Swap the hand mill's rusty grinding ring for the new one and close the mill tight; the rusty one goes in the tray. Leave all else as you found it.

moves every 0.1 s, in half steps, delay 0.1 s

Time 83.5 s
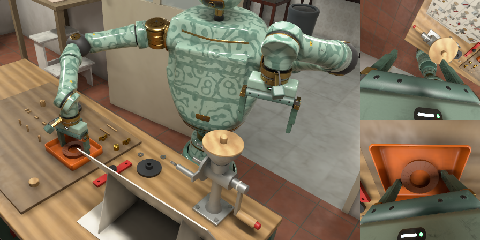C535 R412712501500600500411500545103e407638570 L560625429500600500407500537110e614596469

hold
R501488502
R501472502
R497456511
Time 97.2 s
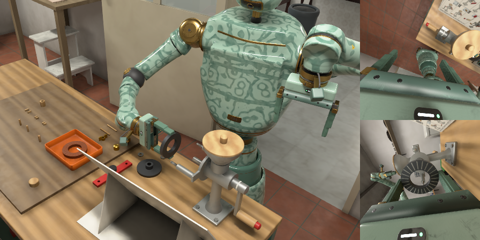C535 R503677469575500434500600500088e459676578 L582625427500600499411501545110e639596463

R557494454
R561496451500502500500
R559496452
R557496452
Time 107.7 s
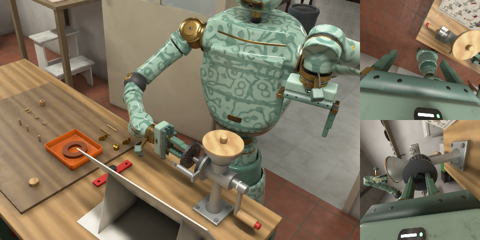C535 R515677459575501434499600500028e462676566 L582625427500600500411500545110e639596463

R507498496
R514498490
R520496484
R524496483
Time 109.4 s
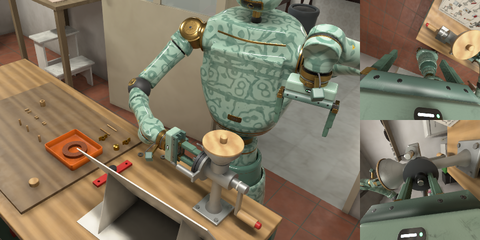C535 R524677450575501433499600500039e467677557 L582625427500600500411500545110e639596463

R479500521
R460504535503500503500
R443512548510500512500
R438516552516500518500
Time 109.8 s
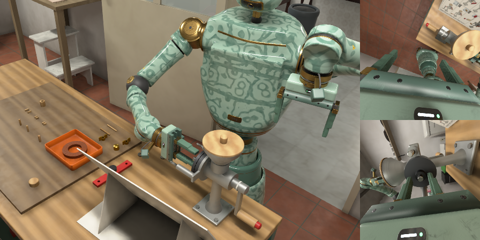C535 R519677455574502433498600501040e464676562 L582625427500600500411500545110e639596463

R442520544521500523500
R447522540524498526500
R449522538524498526500
R447522539524500526500
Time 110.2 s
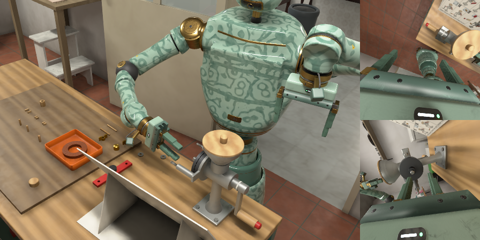C535 R506682465572524435481597516040e452663571 L582625427500600500411500545110e639596463

R447522540525500528500
R447522540523498529500
R447522540522498527500
R445522539524500526500
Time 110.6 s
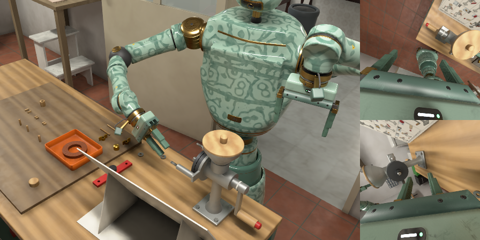C535 R494687474564550442462587533040e446651576 L582625427500600500411500545110e639596463

R445520539525500528500
R445520541525500528500
R446520543524500526500
R445520541524500526500
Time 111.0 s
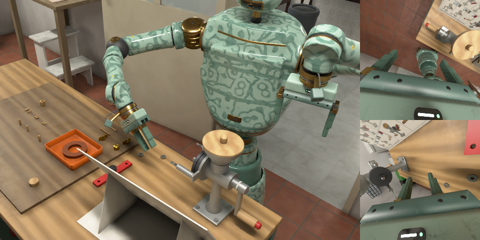C535 R482692483552572453446570548040e444643579 L582625427500600500411500545110e639596463

R445518541522498527500
R443518542522498527500
R443518542525500528500
R443518542525500528500
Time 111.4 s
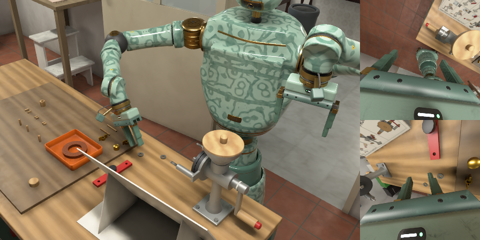C535 R469696492536588468434548558040e443638581 L582625427500600500411500545110e639596463

R444518544525500528500
R446516543524500526500
R447516540524500526500
R457520531522498525500
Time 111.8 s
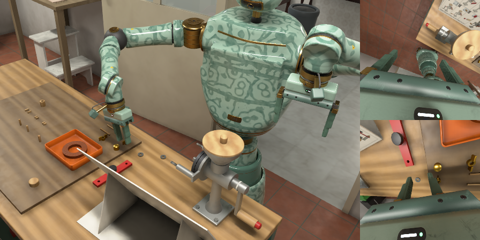C535 R456700502516598485427522565040e442634580 L582625427500600500411500545110e639596463

R473526521519498522500e503490474
R488522510513500515500
R497510503507500508500
hold
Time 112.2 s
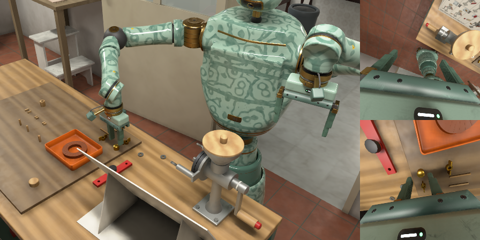C535 R449705507501600499425501566040e443632577 L582625427500600499411501545110e639595463

hold
R501510502
R501520502
R499526502
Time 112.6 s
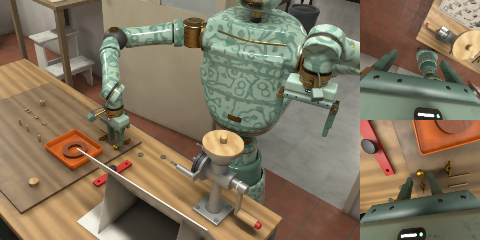C535 R449707507500600500425500566040e443633576 L582625427500600499411500545110e639595463

R499526502
R501520502
R502514499
hold
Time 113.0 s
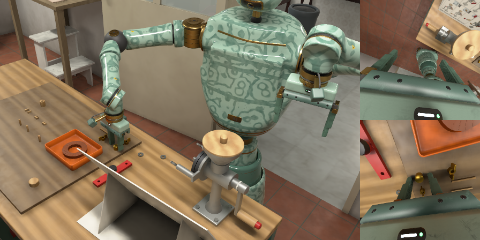C535 R449712507500600500425499566040e443635575 L582625427500600500411500545110e639596463

hold
hold
R501500502500500500460
hold
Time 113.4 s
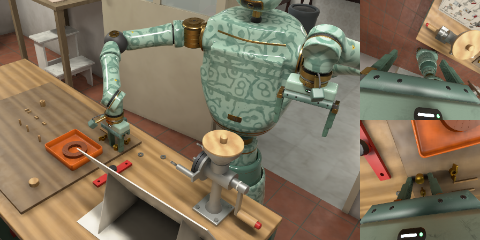C535 R449713507500600500425500566040e443636575 L582625427500600500411500545110e639596463

hold
hold
R501488502
R501470502
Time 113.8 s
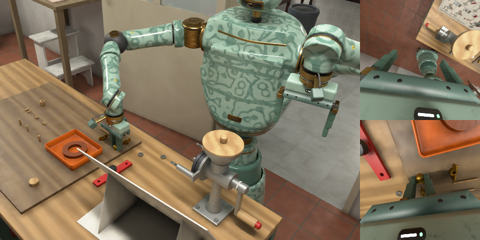C535 R449713507500600500425500566021e443636575 L582625427500600500411500545110e639596463

R510456493494500495500
R527448479488500487500
R543454469484500480500
R551468462478500475500
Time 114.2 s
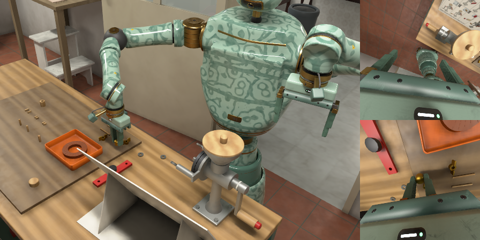C535 R452705505504600496425506566021e443633577 L582625427500600500411500545110e639595463

R555478461475500472500
R557480460475500472500
R557480460478500473500
R557480460476500474500
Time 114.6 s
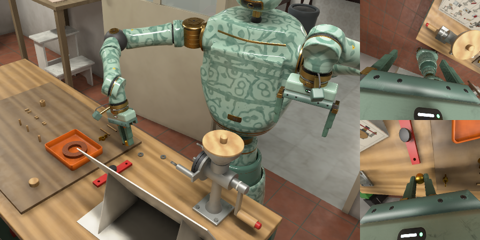C535 R464699496523595479429531563021e443636578 L582625427500600500411500545110e639596463

R557480460475500472500
R555478461475500472500
R555478461475500472500
R555478461475500472500e503520497
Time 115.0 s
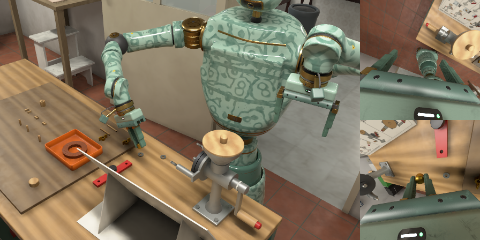C535 R474695488539585465436553556021e443640578 L582625427500600500411500545110e639596463

R556476463476500474500
R556476463476500474500
R554476463475500472500
R551476462475500472500
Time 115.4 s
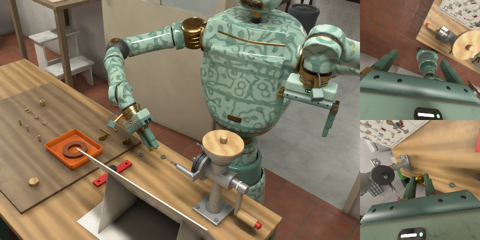C535 R488689478557565449451576543021e444645577 L582625427500600500411500545110e639596463

R554476463476500474500
R552476464476500474500
R550474464478500473500
R550474464478502473500
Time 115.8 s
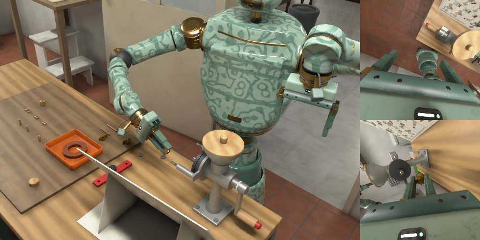C535 R499685471567545441466589529021e448655573 L582625427500600500411500545110e639596463

R552476464476502474500
R550478464475500472500
R545480468478500475500
R534486473482502480500
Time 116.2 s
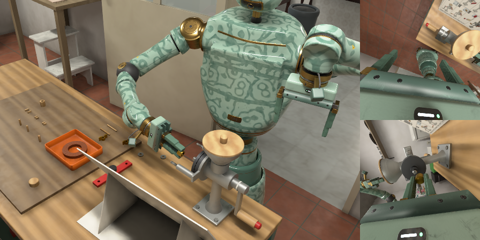C535 R511679462574515435488599510021e456668568 L582625427500600499411500545110e639596463

R522492483487502485500
hold
hold
hold
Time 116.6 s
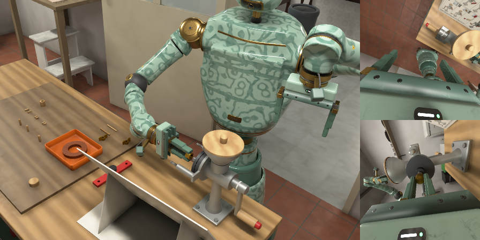C535 R516677457574500433500600500021e463676565 L582625427500600500411500545110e639596463

hold
R509500495
R514500490
R515498487
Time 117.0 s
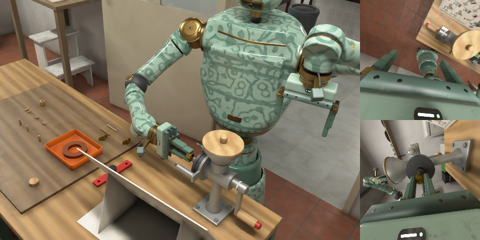C535 R517677457575501433499600500021e463676564 L582625427500600499411500545110e639596463

R515498487
R514498490
R512498492
R507498496
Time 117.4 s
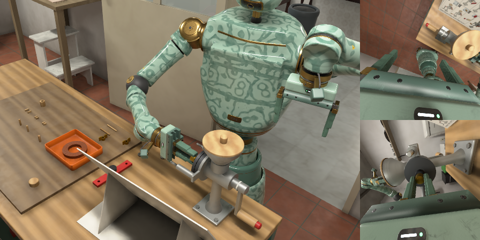C535 R520677454575501433499600501021e465676561 L582625427500600500411500545110e639596463

hold
hold
R502498501500500500527
hold
hold
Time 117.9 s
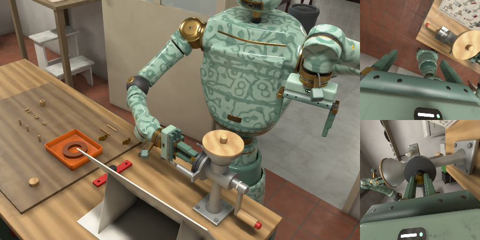C535 R521677453575501433499600501026e465676561 L582625427500600500411500545110e639596463

hold
R497500503
R483500513501500502500
R468502526503500503500
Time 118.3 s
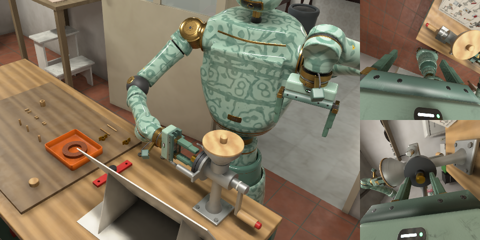C535 R521677454575501433499600501048e465676561 L582625427500600500411500545110e639596463

R452510529510500512500
R441518526519500522500
R441520519524500526500
R446522514525500528500
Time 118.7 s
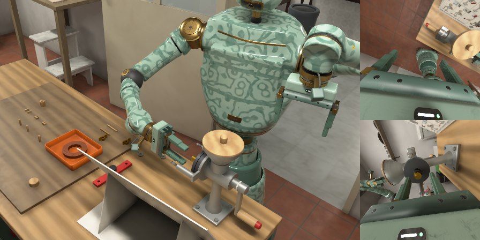C535 R511679459574513434490599509048e457669566 L582625427500600500411500545110e639596463

R448524513525498530500
R448524513525498530500
R443522512525500528500
R443522512525500528500
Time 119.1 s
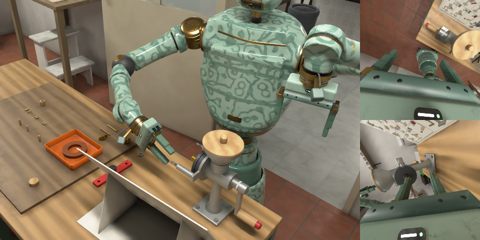C535 R499685462568541439469591527048e450656566 L582625427500600500411500545110e639596463

R444522514525500530500
R446520514525500530500
R444520514525500528500
R446520516525500528500
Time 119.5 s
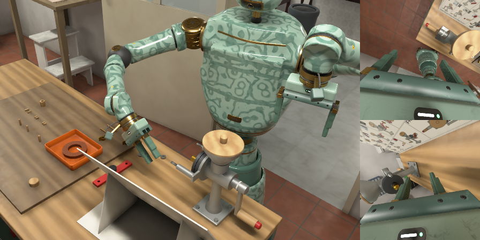C535 R486690465556566449451576543048e447646564 L582625427500600499411500545110e639596463

R444520516525500530500
R444520514525500530500
R444518514527500528500
R444518516527500528500
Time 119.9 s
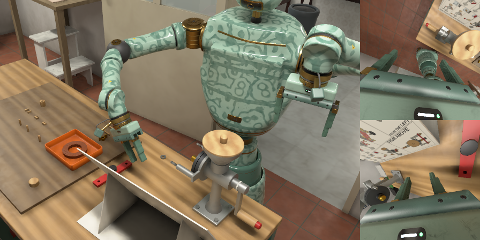C535 R473695469540584464437554556048e448638559 L582625427500600499411501545110e639596463

R442518517525498530500
R442516517525498530500
R444516516525500528500
R448518515523500529500
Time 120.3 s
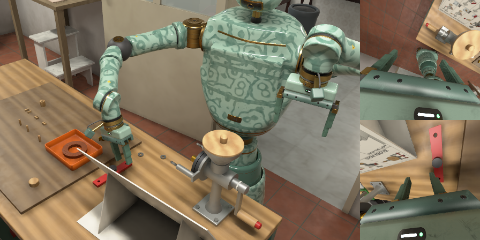C535 R462698472523595480429530563048e450632552 L582625427500600499411501545110e639596463

R462524513522500525500
R479526508518500520500
R490516503510500514500
hold
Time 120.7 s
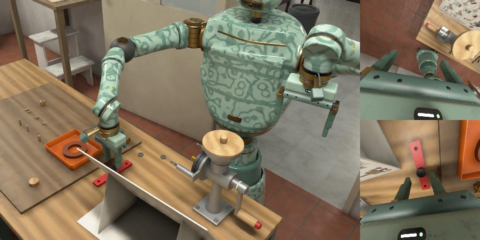C535 R451704475502600499425502566048e454631545 L582625427500600499411501545110e639596463

hold
hold
R501514502
R501530502
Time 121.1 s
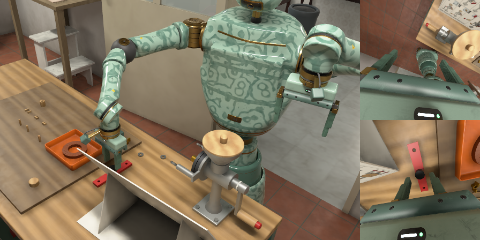C535 R451705475500600500425499567048e455631544 L582625427500600499411500545110e639596463

R501540502
R500540500
R501532502
R501520502
